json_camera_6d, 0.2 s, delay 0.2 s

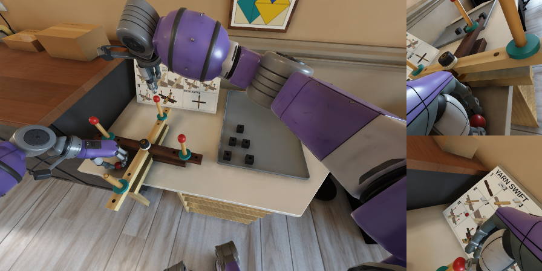R -171 -164 491, 0 61 79, -32 -75 58, 6, tips 15 37 124, 24 58 125, 6 57 125, -10 40 66. L -315 105 525, 0 61 79, -89 36 -27, 18, tips 15 -30 124, 24 -63 125, 6 -63 125, -10 -41 62. Base. Head -18 53. Camera 499, 0 -61 -79
{"right": {"position": [-0.171, -0.164, 0.491], "rotation": [-0.947, 0.254, -0.194, -0.320, -0.751, 0.577], "gripper": 0.006, "thumb": [0.015, 0.037, 0.124], "index": [0.024, 0.058, 0.125], "middle": [0.006, 0.057, 0.125], "ring": [-0.010, 0.040, 0.066]}, "left": {"position": [-0.315, 0.105, 0.525], "rotation": [0.447, 0.711, -0.543, -0.894, 0.356, -0.272], "gripper": 0.018, "thumb": [0.015, -0.030, 0.124], "index": [0.024, -0.063, 0.125], "middle": [0.006, -0.063, 0.125], "ring": [-0.010, -0.041, 0.062]}, "base": [0.000, 0.000, 0.000], "head": [-0.322, 0.917]}

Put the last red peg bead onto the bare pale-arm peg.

{"right": {"position": [-0.171, -0.164, 0.491], "rotation": [-0.947, 0.254, -0.194, -0.320, -0.751, 0.577], "gripper": 0.006, "thumb": [0.015, 0.036, 0.124], "index": [0.024, 0.058, 0.125], "middle": [0.006, 0.057, 0.126], "ring": [-0.010, 0.040, 0.066]}, "left": {"position": [-0.313, 0.088, 0.497], "rotation": [0.455, 0.707, -0.541, -0.890, 0.362, -0.276], "gripper": 0.003, "thumb": [0.015, -0.035, 0.124], "index": [0.024, -0.061, 0.124], "middle": [0.006, -0.060, 0.125], "ring": [-0.010, -0.041, 0.062]}, "base": [0.000, 0.000, 0.000], "head": [-0.322, 0.917]}
